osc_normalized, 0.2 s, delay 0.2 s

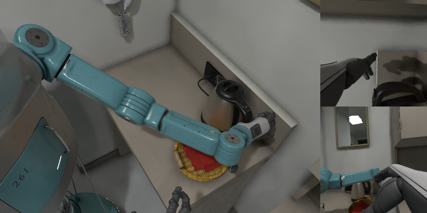R 431 -18 313, -24 79 -56, 77 51 39, 96, tips 15 -12 123, 21 106 124, 4 106 125. L 646 349 193, -14 75 -65, -87 -41 -28, 0, tips 64 -96 80, 23 -80 105, 5 -84 111. Camera 483 -195 918, -15 59 -80, 97 24 0

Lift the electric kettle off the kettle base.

[0.000, 0.000, 0.000, 0.000, 0.000, 0.000, -1.00, 0.000, 0.000, 0.000, 0.000, 0.000, 0.000, 0.000, 0.000, 0.000, -0.003, 0.093, -0.073, 0.046, 0.048, -0.036, 1.00, 0.000, 0.000, 0.000, 0.000, 0.000, 0.000, 0.000, 0.000, 0.000]
